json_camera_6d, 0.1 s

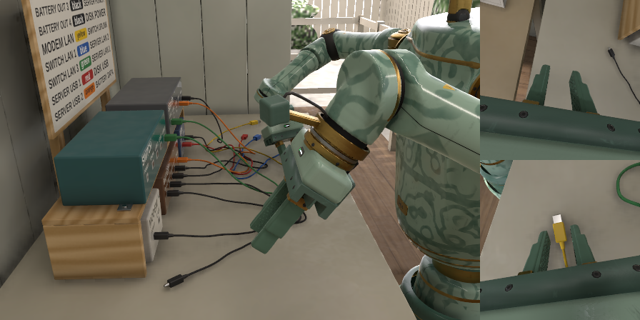R 148 15 1203, 31 94 -14, -86 21 -47, 31. L 27 85 528, -56 76 32, -1 -39 92, 30. Base. Camera 1324, -2 -92 -39
{"right": {"position": [0.148, 0.015, 1.203], "rotation": [0.409, -0.267, -0.872, -0.859, 0.210, -0.467], "gripper": 0.031}, "left": {"position": [0.027, 0.085, 0.528], "rotation": [-0.827, -0.515, -0.224, -0.009, -0.387, 0.922], "gripper": 0.030}, "base": [0.000, 0.000, 0.000]}

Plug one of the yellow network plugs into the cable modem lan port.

{"right": {"position": [0.149, 0.021, 1.206], "rotation": [0.409, -0.265, -0.873, -0.860, 0.209, -0.466], "gripper": 0.031}, "left": {"position": [0.027, 0.085, 0.528], "rotation": [-0.827, -0.515, -0.225, -0.009, -0.387, 0.922], "gripper": 0.030}, "base": [0.000, 0.000, 0.000]}
